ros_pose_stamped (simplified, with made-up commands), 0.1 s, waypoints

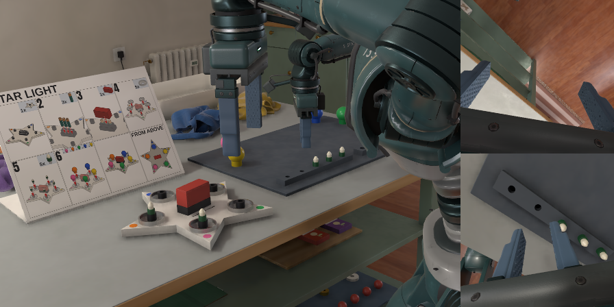R 294 -358 102, 1 0 -100, 25 -97 0, 32. L 268 318 329, 0 0 -100, 0 100 0, 110. Base. Camera 71 1070 562, 26 -91 -32, -96 -26 -5
right_pose: {position: {x: 0.2936, y: -0.3584, z: 0.1016}, orientation: {x: -0.992, y: -0.125, z: -0.003, w: 0.002}}
right_gripper: {position: 0.0315}
left_pose: {position: {x: 0.2684, y: 0.3183, z: 0.3290}, orientation: {x: 0.000, y: 1.000, z: 0.000, w: 0.000}}
left_gripper: {position: 0.1100}
base: {forward: 0.0000, left: 0.0000, turn_left: 0.000}

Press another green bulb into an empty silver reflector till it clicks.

right_pose: {position: {x: 0.2837, y: -0.3814, z: 0.0972}, orientation: {x: -0.992, y: -0.123, z: -0.001, w: 0.003}}
left_pose: {position: {x: 0.2685, y: 0.3183, z: 0.3290}, orientation: {x: 0.000, y: 1.000, z: 0.000, w: 0.000}}
base: {forward: -0.0001, left: 0.0000, turn_left: 0.000}
